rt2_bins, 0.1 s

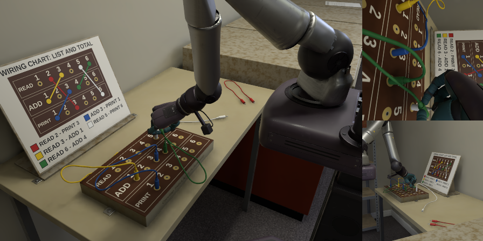R 477 82 73, 43 -34 -83, 62 79 0, 1, tips 17 34 106, 19 57 107, 6 43 66, -10 40 59, -21 40 53. Base. Camera 4 734 612, 44 -73 -52, -85 -52 0

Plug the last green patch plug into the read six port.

0 128 127 134 136 140 125 255 128 128 128 128 128 128 128 129 127 128 128 128 128 128 127 128 128 128
